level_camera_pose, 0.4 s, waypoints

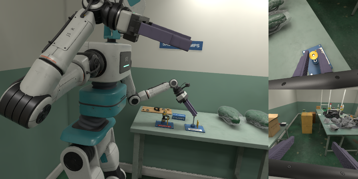R 129 -18 493, 93 29 -21, -25 11 -96, 128. L 448 436 1243, 61 74 -28, -42 0 -91, 28. Base. Camera 1285, 1 22 97, 100 -5 0
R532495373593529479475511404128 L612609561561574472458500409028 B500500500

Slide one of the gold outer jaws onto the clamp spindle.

L612620561561574472458500409001
